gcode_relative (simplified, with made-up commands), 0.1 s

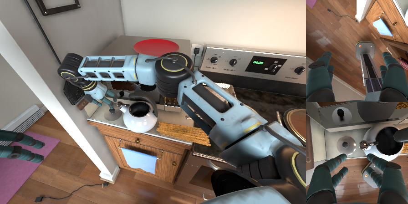R 591 -63 173, 18 -28 -94, -75 -67 5, 45, tips 19 -31 131, 19 30 131, -19 30 131, -19 -31 131. L 368 192 298, 0 0 -100, 0 -100 0, 112, tips 19 66 131, 19 -66 131, -19 -66 131, -19 66 131. Camera 126 -39 578, 62 -36 -70, -50 -87 0

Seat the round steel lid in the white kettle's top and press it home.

T1 G91 G1 X3.1 Y6.5 Z0.2 A0.1 B-0.2 C1.9 S45.1
